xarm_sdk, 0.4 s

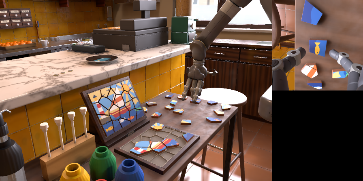R 544 -132 47, 0 0 -100, -12 99 0, 57, tips 0 -41 176, 30 122 159, 0 39 178, -30 125 157. Base. Camera -15 1039 517, 62 -71 -33, -76 -65 -3
arm.set_servo_cartesian([543.9, -131.6, 47.0, 179.8, 0.2, -172.9])
arm.set_gripper_position(321)
arm.move_thumb(0.0, -41.4, 175.5)
arm.move_index(30.3, 122.3, 159.2)
arm.move_middle(0.0, 39.4, 177.9)
arm.move_ring(-30.3, 124.5, 156.9)
base.move(0.0, 0.0, 0.0)

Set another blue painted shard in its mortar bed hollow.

arm.set_servo_cartesian([544.8, -133.8, 45.6, 180.1, 0.3, -173.0])
arm.set_gripper_position(323)
arm.move_thumb(0.0, -41.7, 175.6)
arm.move_index(30.3, 125.9, 155.6)
arm.move_middle(0.0, 38.8, 177.9)
arm.move_ring(-30.3, 125.1, 157.3)
